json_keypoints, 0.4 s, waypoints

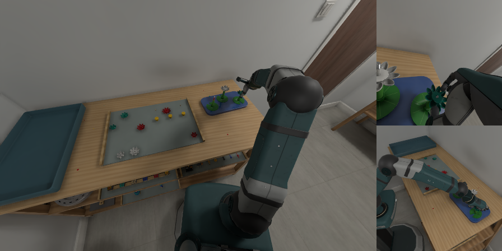R 718 -105 76, 9 18 -98, 90 -44 0, 26, tips 16 19 107, 17 75 107, 6 45 63. Camera 14 181 615, 60 6 -80, 10 -99 0
{"arm": {"points": [707.9, -126.1, 194.1, 697.7, -94.7, 76.5, 738.6, -114.6, 76.5], "thumb": [16.4, 19.3, 106.9], "index": [16.7, 74.8, 107.5], "middle": [6.2, 44.9, 63.0]}}

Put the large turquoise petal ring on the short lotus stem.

{"arm": {"points": [708.0, -126.0, 182.7, 704.7, -98.0, 65.1, 731.8, -111.1, 65.0], "thumb": [17.0, 24.4, 106.3], "index": [17.2, 69.4, 105.7], "middle": [6.2, 45.0, 63.0]}}
